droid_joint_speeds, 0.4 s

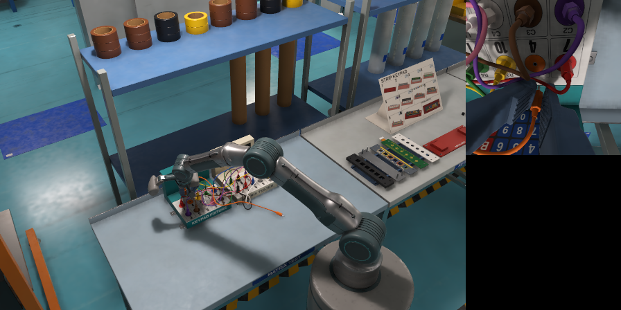R joints -26 55 67 -23 42 63, 749 279 77, 37 -11 -92, 37 93 4, 11. Torso joints 204. Base. Camera -483 817 1347, 65 -42 -63, -57 -82 -3

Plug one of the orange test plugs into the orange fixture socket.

[-0.02, -0.01, 0.08, -0.10, -0.05, 0.10, 1.00, 0.000, 0.000, 0.000, 0.000]
